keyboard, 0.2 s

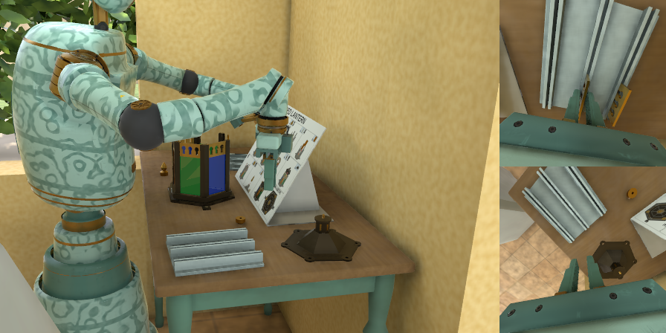R 54 373 1094, 0 100 0, 21 0 98, 17. L 55 517 1838, -1 100 0, 4 0 100, 12. Base. Camera 1336, 1 29 96, 100 -2 0

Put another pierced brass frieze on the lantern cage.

L> x12
